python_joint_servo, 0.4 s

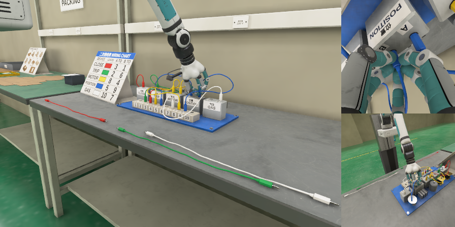R joints 16 65 77 9 6 -13, 778 -202 117, 51 -13 -85, 84 -16 52, 13, tips 0 -18 145, 14 -4 145, 7 10 145, -7 10 144, -13 -4 146. Torso joints 851. Camera -80 -672 302, 77 57 -29, 59 -80 2
arm.servo_j([0.280, 1.139, 1.349, 0.149, 0.105, -0.224])
arm.gripper.move(0.013)
arm.move_thumb(0.000, -0.018, 0.145)
arm.move_index(0.014, -0.004, 0.145)
arm.move_middle(0.007, 0.010, 0.145)
arm.move_ring(-0.007, 0.010, 0.144)
arm.move_little(-0.013, -0.004, 0.146)
torso.move(0.851)

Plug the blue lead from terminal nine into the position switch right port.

arm.servo_j([0.280, 1.115, 1.375, 0.162, 0.099, -0.235])
arm.gripper.move(0.028)
arm.move_thumb(0.000, -0.023, 0.148)
arm.move_index(0.025, -0.009, 0.147)
arm.move_middle(0.013, 0.017, 0.147)
arm.move_ring(-0.013, 0.017, 0.147)
arm.move_little(-0.021, -0.007, 0.146)
